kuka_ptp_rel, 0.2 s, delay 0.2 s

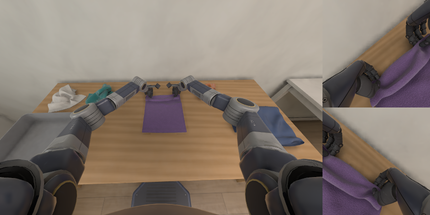R joints 15 71 -87 39 66 -42 25, 706 -107 818, -5 8 -100, 99 14 -4, 2, tips 17 44 119, 20 61 123, 4 62 123, -13 61 122, -28 63 110. L joints 12 66 -76 43 51 -48 30, 696 81 819, -5 -8 -100, -99 11 4, 2, tips 17 -44 119, 21 -61 124, 4 -62 124, -13 -62 122, -28 -64 110. Torso joints 572. Base. Head 0 52. Camera 110 0 1427, 62 0 -79, 0 -100 0

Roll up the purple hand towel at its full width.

R: PTP_REL {A1 -0.22, A2 0.00, A3 0.12, A4 -0.39, A5 0.14, A6 0.06, A7 -0.26}
R: GRIP(0.0)
R: SET_thumb({thumb_x 0.0, thumb_y 1.3, thumb_z -0.7})
R: SET_middle({middle_x 0.5, middle_y -1.2, middle_z -0.6})
R: SET_ring({ring_x 0.0, ring_y -1.5, ring_z -1.0})
R: SET_little({little_x -0.1, little_y -1.5, little_z 0.0})
L: PTP_REL {A1 -0.35, A2 0.16, A3 0.18, A4 -0.56, A5 0.22, A6 0.07, A7 -0.29}
L: GRIP(0.0)
L: SET_index({index_x 0.1, index_y 1.0, index_z -1.0})
L: SET_ring({ring_x 0.0, ring_y 1.3, ring_z 0.1})
L: SET_little({little_x 0.9, little_y 2.6, little_z 0.0})
